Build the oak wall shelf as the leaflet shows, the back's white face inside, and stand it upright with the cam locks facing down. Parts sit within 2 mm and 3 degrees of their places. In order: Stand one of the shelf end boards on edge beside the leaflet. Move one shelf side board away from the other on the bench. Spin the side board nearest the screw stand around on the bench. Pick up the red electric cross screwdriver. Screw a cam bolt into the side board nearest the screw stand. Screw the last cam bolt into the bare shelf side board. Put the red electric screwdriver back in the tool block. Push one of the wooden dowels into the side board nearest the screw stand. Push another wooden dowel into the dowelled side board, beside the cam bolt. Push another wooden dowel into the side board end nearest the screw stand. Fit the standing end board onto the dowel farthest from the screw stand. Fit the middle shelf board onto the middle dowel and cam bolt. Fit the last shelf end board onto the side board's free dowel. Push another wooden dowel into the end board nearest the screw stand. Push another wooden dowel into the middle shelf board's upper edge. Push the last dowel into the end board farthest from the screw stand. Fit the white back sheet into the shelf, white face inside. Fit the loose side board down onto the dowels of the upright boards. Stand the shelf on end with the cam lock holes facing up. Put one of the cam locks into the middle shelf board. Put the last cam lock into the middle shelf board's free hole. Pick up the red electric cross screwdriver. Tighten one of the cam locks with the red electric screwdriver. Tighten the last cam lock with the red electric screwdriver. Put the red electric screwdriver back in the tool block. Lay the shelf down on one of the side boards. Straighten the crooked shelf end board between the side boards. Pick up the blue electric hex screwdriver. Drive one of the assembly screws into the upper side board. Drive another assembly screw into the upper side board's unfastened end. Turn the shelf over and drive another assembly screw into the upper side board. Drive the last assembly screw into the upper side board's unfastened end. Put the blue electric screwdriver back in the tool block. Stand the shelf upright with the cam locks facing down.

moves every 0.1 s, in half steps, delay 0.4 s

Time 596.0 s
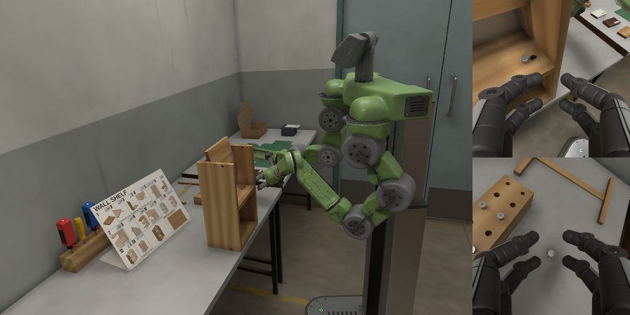C521 R458695668435574518493470595028t519478646i518522647m482522647r482478646e562642613 L516653566457561566584500554021t519519647i518482647m482481647r482519647e594660489

R512514501487522513500
R514516501486524514500
R513514503488524516500
R512514501489520514500
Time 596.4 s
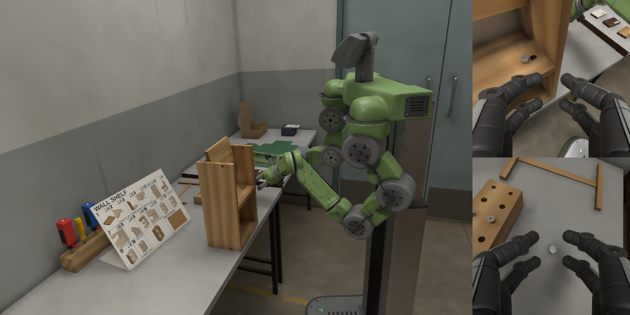C521 R460699669432570522512480597028t519478646i518522647m482522647r482478646e566645611 L516653566457561566584500554021t519519647i518482647m482481647r482519647e594660489

R512514501490518513500
R512512501489518511500
hold
hold
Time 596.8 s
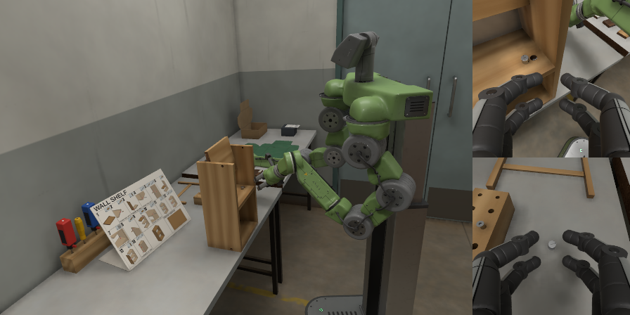C521 R462702670429565528530492595028t519478646i518522647m482522647r482478646e569648609 L516653566457561566584500554021t519519647i518482647m482481647r482519647e594661489

R501496498502500501500
R501498498
hold
R498498499t500502500i500497500m500497500r500502500
